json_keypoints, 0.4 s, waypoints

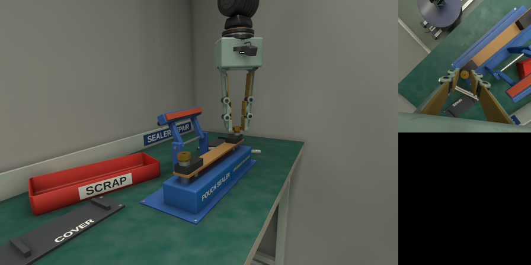R 650 -188 131, 0 0 -100, 76 65 0, 36. Camera 404 424 257, 52 -82 -23, -85 -53 -3
{"arm": {"points": [650.0, -188.1, 250.9, 628.7, -206.5, 131.0, 670.8, -170.1, 130.8]}}

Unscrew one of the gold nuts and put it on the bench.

{"arm": {"points": [650.2, -188.0, 250.7, 621.9, -189.6, 130.8, 677.6, -186.6, 130.6]}}
